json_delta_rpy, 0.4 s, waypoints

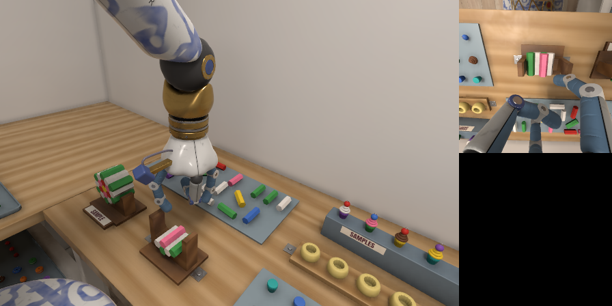R 386 -19 931, 0 -1 -100, 61 79 -1, 58, tips 0 28 102, 36 21 147, -36 21 147. Base. Camera 81 -240 1252, 79 39 -48, 47 -88 7

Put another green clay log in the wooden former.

{"arm": {"position": {"x": 49.7, "y": -2.4, "z": -13.1}, "rotation": {"roll": 0.2, "pitch": -0.2, "yaw": -37.0}, "thumb": {"thumb_x": 0.0, "thumb_y": -0.1, "thumb_z": -0.8}, "index": {"index_x": 0.1, "index_y": 0.8, "index_z": 0.0}, "middle": {"middle_x": -0.3, "middle_y": 0.2, "middle_z": 0.0}}, "base": {"forward": 0.0, "left": -0.2, "turn_left": 0.0}}
